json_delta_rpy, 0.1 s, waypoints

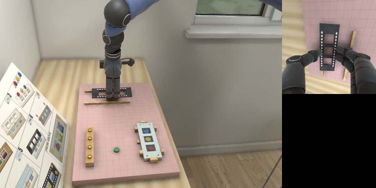R 861 -268 914, 6 -20 -98, -23 95 -20, 44, tips 0 -34 177, 15 32 178, -15 32 178. Camera 691 642 1502, 4 -84 -55, -99 -9 6

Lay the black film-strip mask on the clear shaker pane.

{"arm": {"position": {"x": -0.3, "y": -0.8, "z": -1.8}, "rotation": {"roll": -0.1, "pitch": 0.0, "yaw": 0.0}, "grip": 0.22, "thumb": {"thumb_x": 0.0, "thumb_y": 5.0, "thumb_z": 0.0}, "index": {"index_x": 0.0, "index_y": -5.0, "index_z": 0.0}, "middle": {"middle_x": 0.0, "middle_y": -5.0, "middle_z": 0.0}}}
